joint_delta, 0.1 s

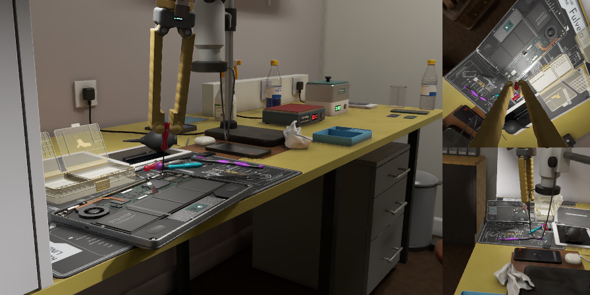R joints 10 29 104 0 40 -154, 868 -148 124, 13 -2 -99, 59 80 6, 12. Camera 305 569 274, 51 -84 -22, -86 -52 0

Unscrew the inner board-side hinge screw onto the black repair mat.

R500498500500501369488
